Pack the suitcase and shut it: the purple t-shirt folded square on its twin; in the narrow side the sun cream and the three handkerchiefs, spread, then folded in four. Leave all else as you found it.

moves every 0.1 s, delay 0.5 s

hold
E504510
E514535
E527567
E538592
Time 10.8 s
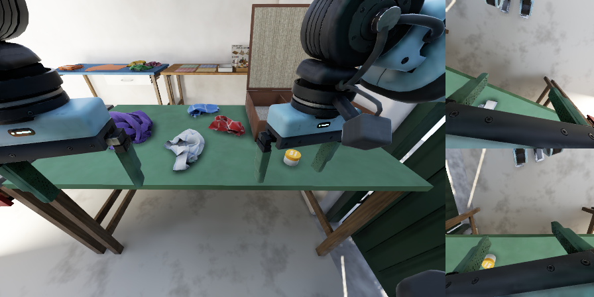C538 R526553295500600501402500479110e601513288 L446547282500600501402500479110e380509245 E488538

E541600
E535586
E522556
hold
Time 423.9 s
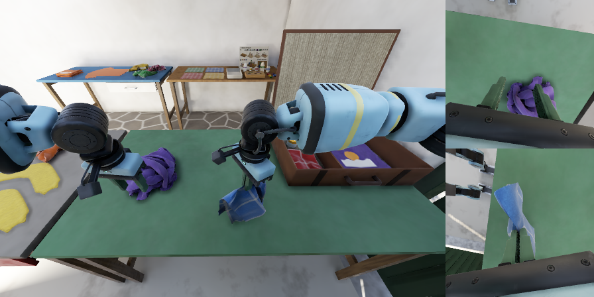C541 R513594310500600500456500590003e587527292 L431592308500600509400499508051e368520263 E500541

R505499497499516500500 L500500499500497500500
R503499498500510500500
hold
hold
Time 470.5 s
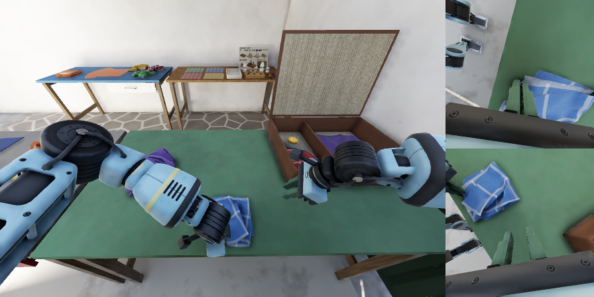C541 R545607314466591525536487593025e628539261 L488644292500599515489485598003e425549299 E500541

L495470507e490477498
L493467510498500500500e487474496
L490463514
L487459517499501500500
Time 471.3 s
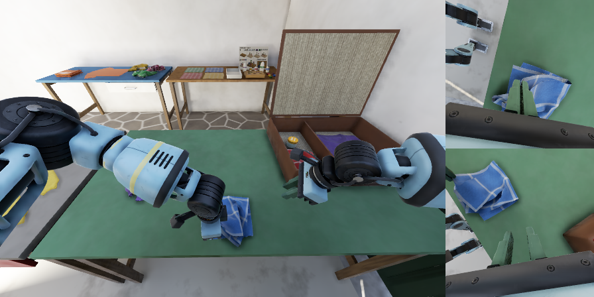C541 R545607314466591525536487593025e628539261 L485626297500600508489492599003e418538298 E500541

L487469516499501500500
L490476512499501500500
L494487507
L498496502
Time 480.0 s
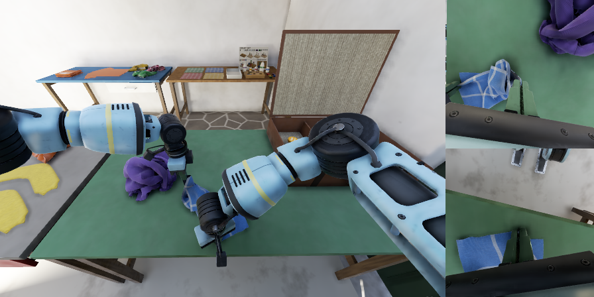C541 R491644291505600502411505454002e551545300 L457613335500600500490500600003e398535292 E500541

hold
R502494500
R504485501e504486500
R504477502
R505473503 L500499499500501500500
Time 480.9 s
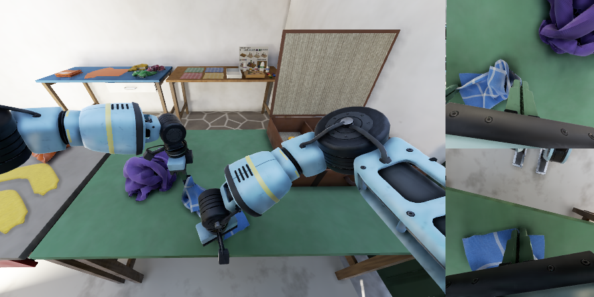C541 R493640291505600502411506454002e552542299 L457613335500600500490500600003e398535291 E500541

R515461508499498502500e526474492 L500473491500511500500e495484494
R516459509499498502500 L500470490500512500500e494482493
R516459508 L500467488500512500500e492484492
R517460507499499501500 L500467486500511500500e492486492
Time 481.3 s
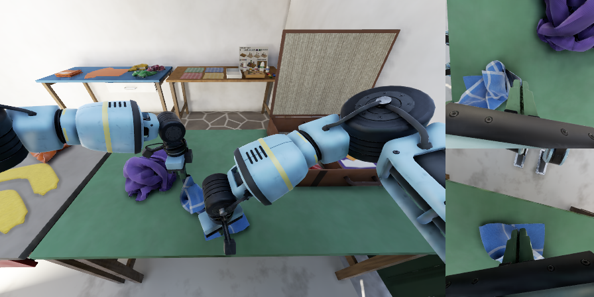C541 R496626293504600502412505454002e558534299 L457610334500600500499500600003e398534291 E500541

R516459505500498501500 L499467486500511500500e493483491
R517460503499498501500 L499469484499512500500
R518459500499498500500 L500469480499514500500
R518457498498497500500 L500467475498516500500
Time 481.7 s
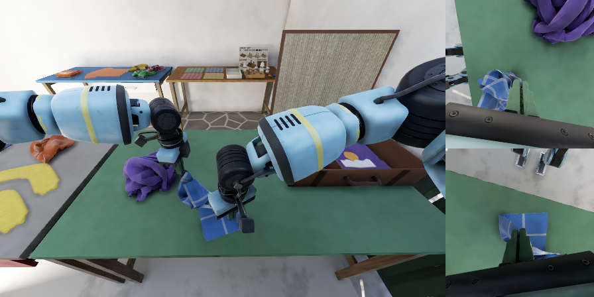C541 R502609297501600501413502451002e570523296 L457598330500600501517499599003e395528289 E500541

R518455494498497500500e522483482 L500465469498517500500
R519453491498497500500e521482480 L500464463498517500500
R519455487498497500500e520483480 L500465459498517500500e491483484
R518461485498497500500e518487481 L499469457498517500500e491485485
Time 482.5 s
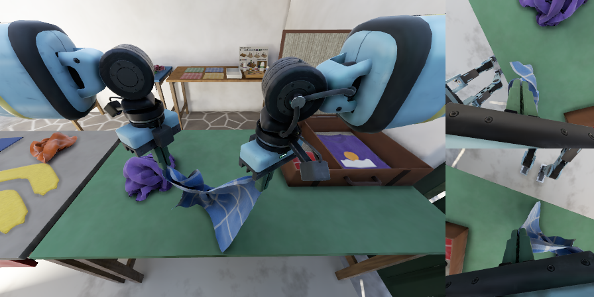C541 R518571296500600497416498445002e592507282 L457569308500600498557502582003e388515280 E500541

R504513472498498500500 L501514464498515499500e495504498
R502518470498498500500 L501517466498515499500e497503499
R502518472498497500500 L501518472498515499500
R502516478e502501499 L501516479498514499500
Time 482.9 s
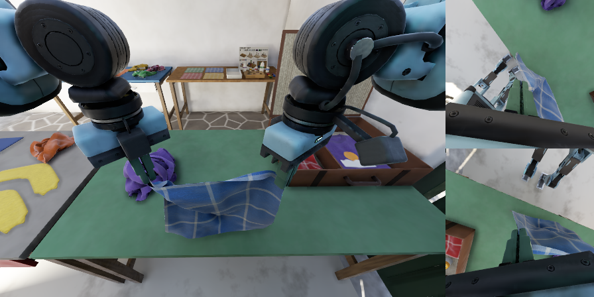C541 R524560289500600495419497442002e599503275 L457560291500600495576503564003e384510274 E500541

R501510488499499500500 L501509489499509499500
L501503496
hold
hold
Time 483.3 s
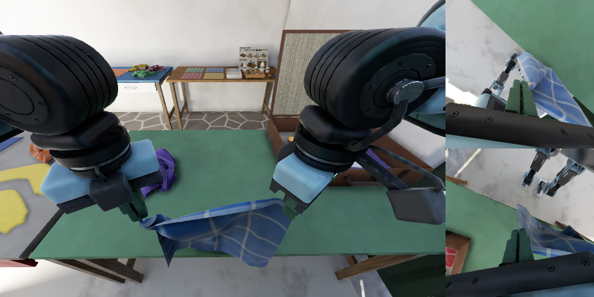C541 R525565278500600493420496440002e601504274 L458565277500600493588503548003e381512273 E500541

hold
hold
hold
R500501501
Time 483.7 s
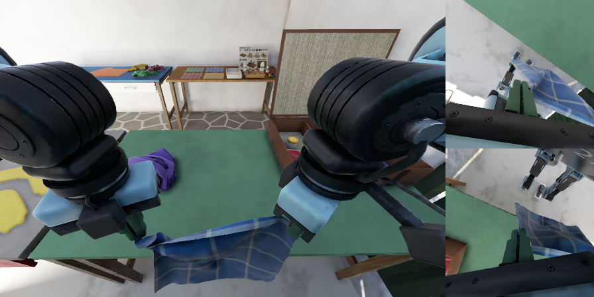C541 R525569271500600491422495438002e602504273 L458569271500600492594502535003e381514274 E500541

hold
R500500500
hold
hold
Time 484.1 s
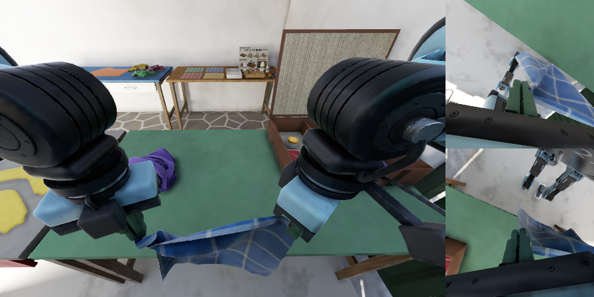C541 R525569271500600491422495438002e602504273 L458569271500600492594502535003e381514274 E500541

hold
hold
hold
hold
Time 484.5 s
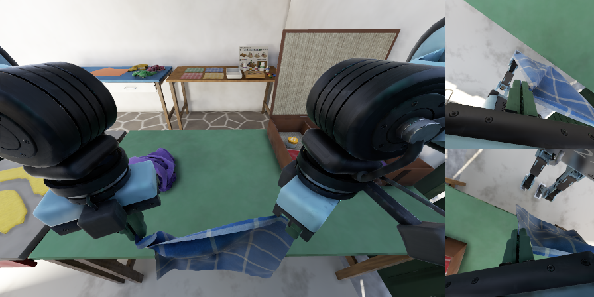C541 R525569272500600491422495438002e602504273 L458569271500600492594502535003e381514274 E500541

hold
hold
hold
hold
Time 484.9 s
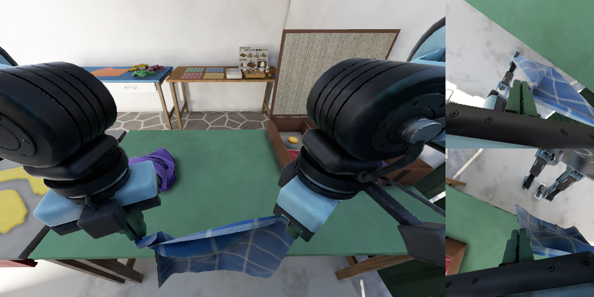C541 R525569272500600491422495438002e602504273 L458569271500600492594502535003e381514274 E500541

hold
hold
hold
hold
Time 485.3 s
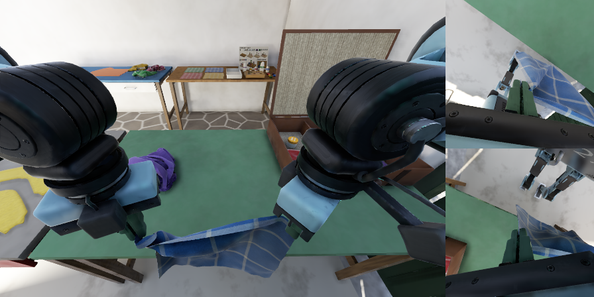C541 R525569272500600491422495438002e602504274 L458569271500600492594502535003e381514274 E500541

hold
hold
hold
hold
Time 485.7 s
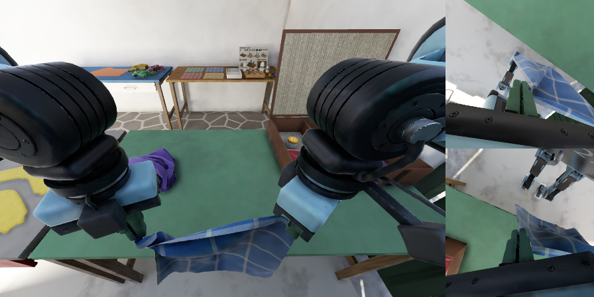C541 R525569272500600491422495438002e602504274 L458569271500600492594502535003e381514274 E500541

hold
hold
hold
hold
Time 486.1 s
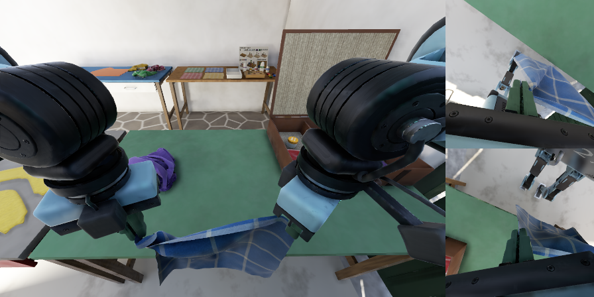C541 R525569272500600491422495438002e602504273 L458569271500600492594502535003e381514274 E500541

hold
hold
hold
hold
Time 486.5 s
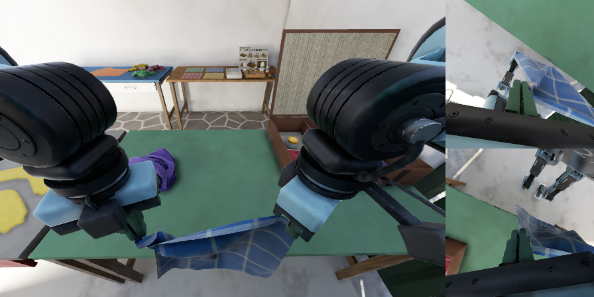C541 R525569272500600491422495438002e602504274 L458569271500600492594502535003e381514274 E500541

hold
hold
hold
hold
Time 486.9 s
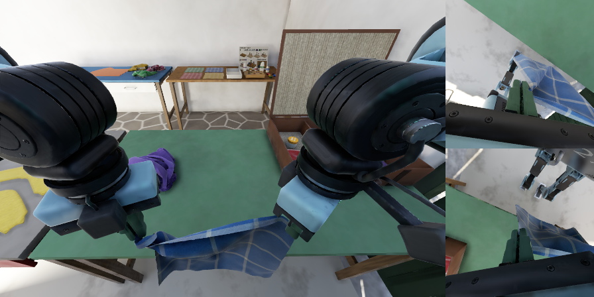C541 R525569272500600491422495438002e602504274 L458569271500600492594502535003e381514274 E500541

hold
hold
L500500500500492501500
R500501500 L500501500500484502500
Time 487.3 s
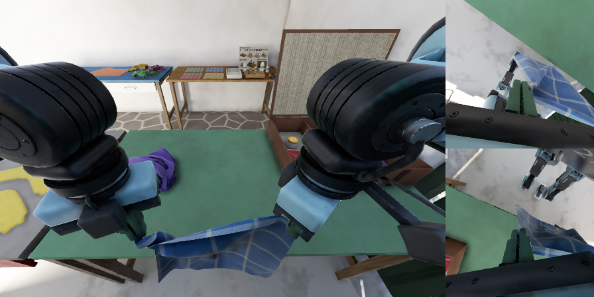C541 R525569272500600491422495438002e602504274 L458569271500600492594502535003e381514274 E500541

L500501501500481502500
R500502500 L500502501500481501500e499494496
L500502500500481501500
R499502500 L500502500501482501500
R500503500 L500502501500482501500
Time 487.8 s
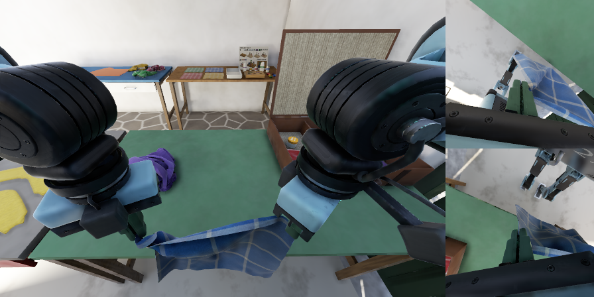C541 R525569272500600491422495438002e602504273 L458569271500600492590503543003e381513274 E500541

R500502501 L500502501500481501500
R500502501 L500502500500481502500e500492496
R499502500 L500502500501481502500
R500502500 L500502501501481501500
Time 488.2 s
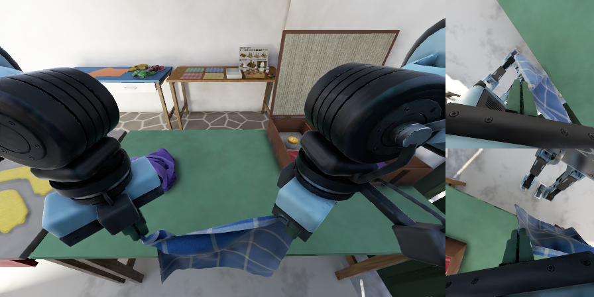C541 R525570272500600491422495438002e602504274 L458571271501600492574505567003e381511273 E500541

R500502500 L500502501500481501500
R499503500 L500503500500481502500
R499503500 L500503500500481502500
R500502500 L500502501500481501500e500494496
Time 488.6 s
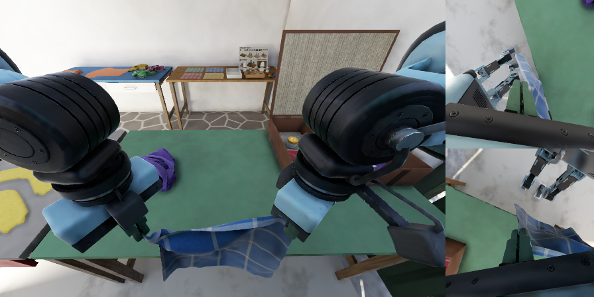C541 R525571272500600491422495438002e601505274 L458571271501600492555506583003e382510271 E500541

R500502500 L500502501501482501500
R500502500 L500502500501482501500
R500502501 L500502500500481501500
R500502501 L499502501500481502500
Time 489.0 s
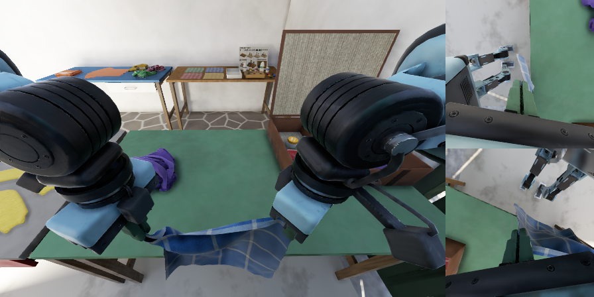C541 R525572272500600491422495438002e601505275 L458573272501600493525506597003e382508271 E500541

R500502500 L500502501500481502500e503492497
R500502500 L501501500500481501500
R500502500 L500501500500481501500e498504502
L499501500501481501500
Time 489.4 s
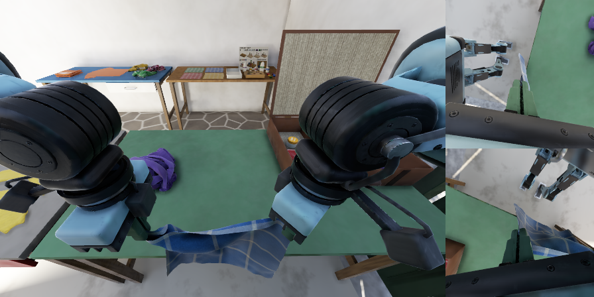C541 R525573272500600491422495438002e601506275 L458573272501600494497506600003e382505269 E500541

L500502501501483501500
R500500500 L500501500500489501500
hold
L500499500
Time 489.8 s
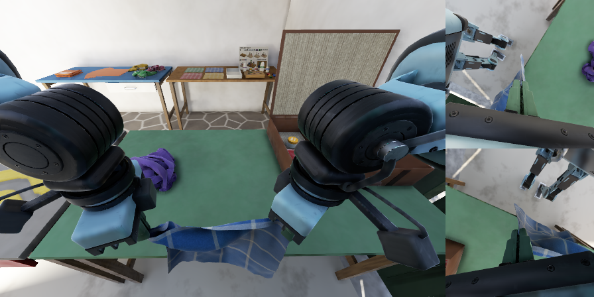C541 R525574272500600491422495438002e601506276 L458574272501600494468505594003e383503268 E500541

hold
hold
hold
hold
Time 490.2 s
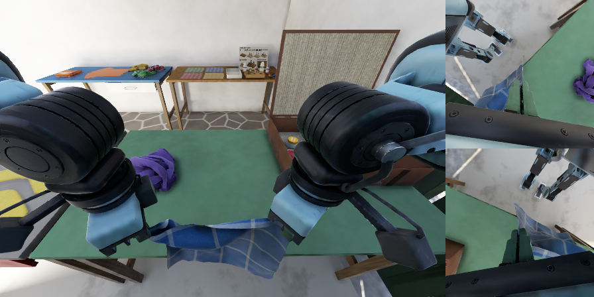C541 R525574272500600491422495438002e601506276 L458575272500600495449505586003e383504269 E500541

hold
hold
L500500500500492501500
R500501500 L500500500500484501500e500503502
L501500500500482501500e499506504
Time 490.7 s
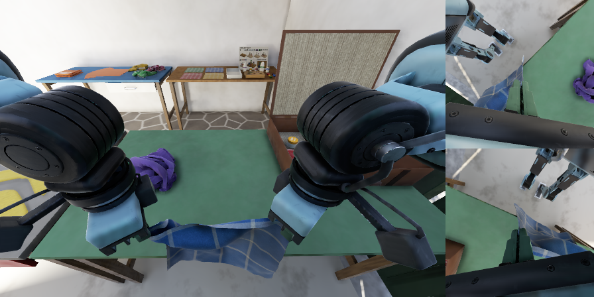C541 R525574272500600491422495438002e601506276 L458574272500600495449505586003e383503269 E500541

R500501500500499500500 L500501500500482501500
R500501500 L500502500500482501500
R500502500 L500502500500481501500
R500503500 L500502500500481501500
R500503500 L500503500500482501500
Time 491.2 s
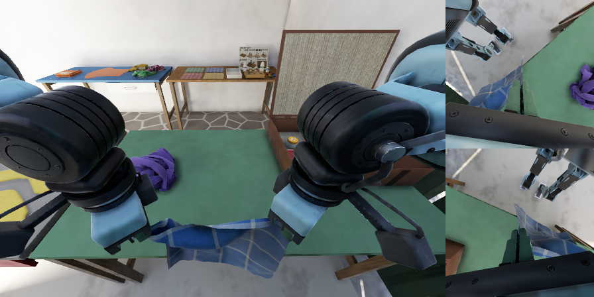C541 R525575272500600491422495438002e601506276 L458574272500600495439504579003e383504269 E500541

R499503500499499501500 L500504500500482501500e500504503
R499503500 L500504500500482501500e499506504
R500504501 L500504500500482501500e500502502
R500505500 L500504500501482501500
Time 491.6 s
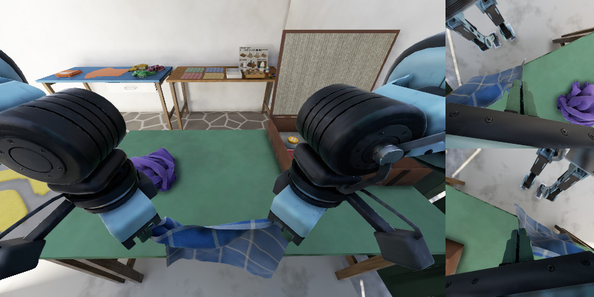C541 R525575272500600491422495437002e601507276 L458575272500600495420503559003e384504269 E500541

R500505500 L500505501500482501500
R500505500 L500505501500482501500
R500505500 L500505501500481501500
R500506500500499500500 L500506500500481501500
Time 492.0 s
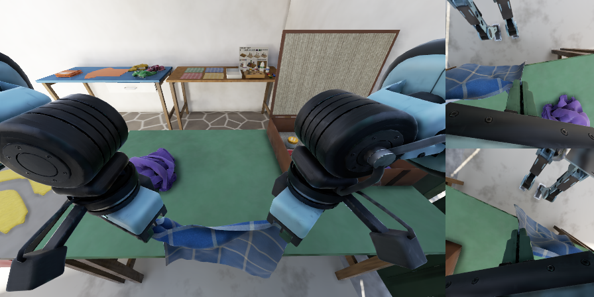C541 R525577272500600490423494437002e601508277 L458577272500600495406502535003e384504270 E500541

R500507500 L500506500500482501500
R500507500 L500506500500482501500e500506504
R500507501 L500507501500482501500e499507505
R500507501 L500508501500482501500
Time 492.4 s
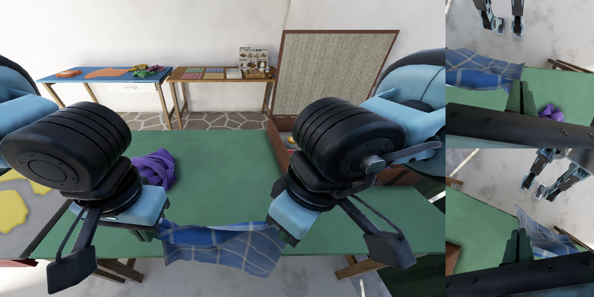C541 R525579273500600490423494437002e601509278 L458579273500600495400500508003e384504270 E500541

R500507500 L500508500500482501500
R500509500499499500500 L500508500500482501500
R500509501e498501502 L500508501500481501500
R500509501e499502502 L500509501501481501500
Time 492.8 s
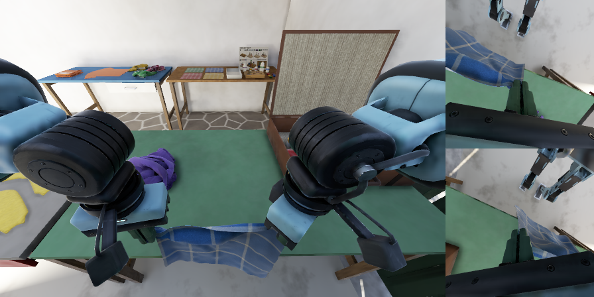C541 R525581273500600490423494436002e600510279 L458581273500600495401499483003e385504271 E500541

R500509501e499502502 L500510501501482501500
R500510501e497506504 L500510501500483501500
R500514503e498507505 L500514503499486501500
R500520507499500500500 L500520507499489500500
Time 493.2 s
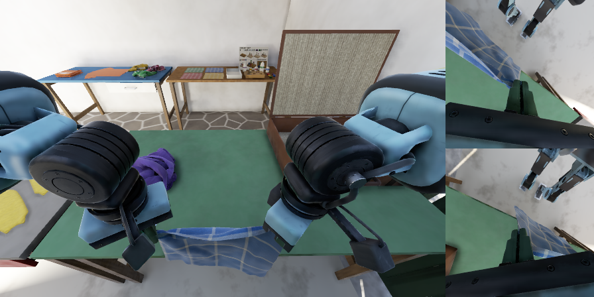C541 R525585273500599490424493436002e600512280 L458585273500600494412497453003e386505272 E500541

R500527513 L500528512499491500500
R500532517499500500500 L500533515499492501500
R501536520499500500500 L501536518499492501500e510516517
R501537523e495523510 L501536520499492500500
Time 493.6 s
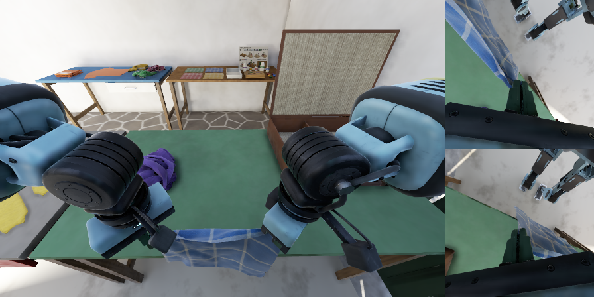C541 R525589273500599490424493435002e599513281 L458588273500600495426497433003e388504273 E500541

R500535524499500500500e495519509 L500534522499492500500
R500530525e495516507 L500530523499492500500e503527514
R500527525e495517507 L500527523499493501500e498533511
R501522526499500501500e496515505 L501522525498494501500
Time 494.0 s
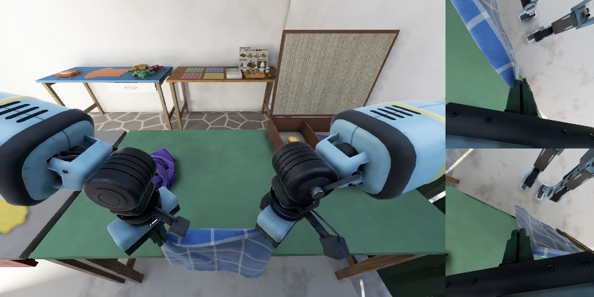C541 R525599277500599488424492435002e598521285 L458599277500600493438495422003e391510279 E500541

R501519528 L502519528498495500500
R501518530499500500500 L502518530498496500500
R501517532 L501517532497496501500
R501515533 L501516533497496501500
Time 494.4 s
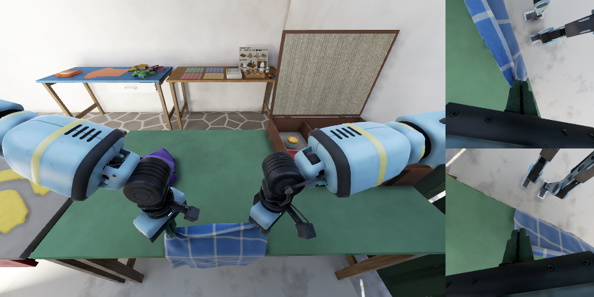C541 R525616289500599486424491436002e595530289 L458616288500600491449492414003e394520286 E500541

R501514534499500500500 L502515534498495500500
R502514535 L502514535498495500500e514515508
R501513537501502500500 L502513537500496500500e516513508
R501511538504503500500 L502512538503497501500
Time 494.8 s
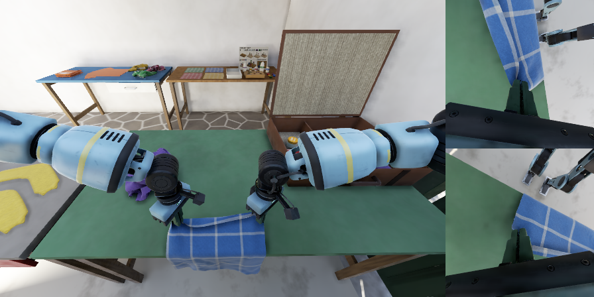C541 R526625301500599484424490436002e592537292 L458625300500599488457489411003e396530290 E500541

R501510539505504500500e485507505 L502510539504497501500
R501510539504504500500 L501509539504497500500
R500509538504504500500 L501509538505497500500
R500508535505504500500 L501509535505497500500
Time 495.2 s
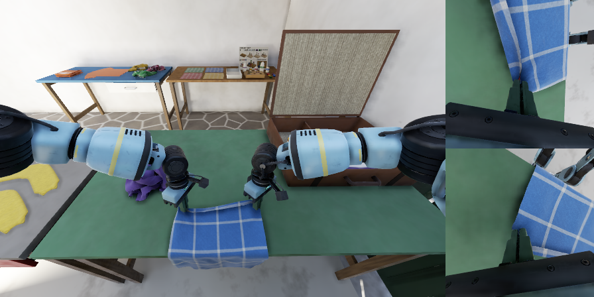C541 R526631316501598482424489436002e588543294 L459631315500599483463484408003e401537293 E500541

R500508533505504499500 L501507532504498500500
R500508530504504499500 L500507530504500500500
R499507527504504500500 L500507528505500500500e517509503
R499507526505504500500 L500506525505500500500
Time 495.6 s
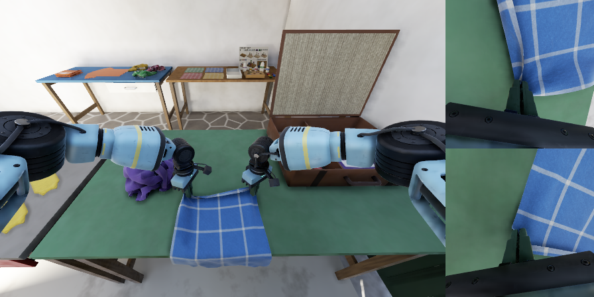C541 R527636331500599487421492439002e581548297 L459635330500599487467487406003e408544296 E500541

R500505521505504500500 L500504520504500500500
R501505514504503500500 L500504514504500500500
R500502508502502500500 L501501508
L500500503
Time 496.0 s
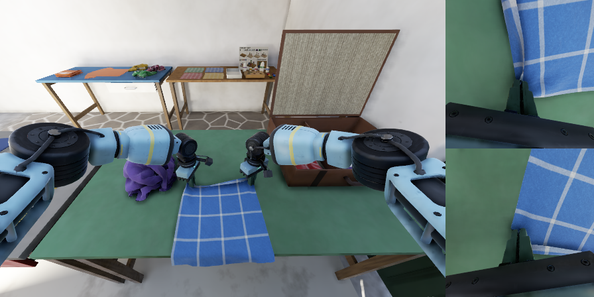C541 R527639346500600493418496443002e573553298 L459639345501600492470493405003e415550298 E500541

hold
hold
hold
R500500500500500500510 L500501500500500500508
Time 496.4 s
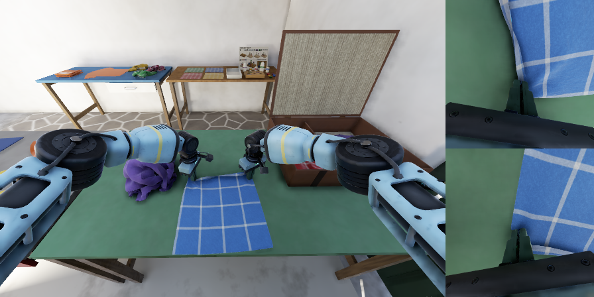C541 R527642356500600500414500448002e568557299 L459641355500600499470500405003e420553298 E500541

R500501501500500500513 L499501500500500500518
L499501501
R500501501500500500507 L499501502500500500513
R500501501 L499501502
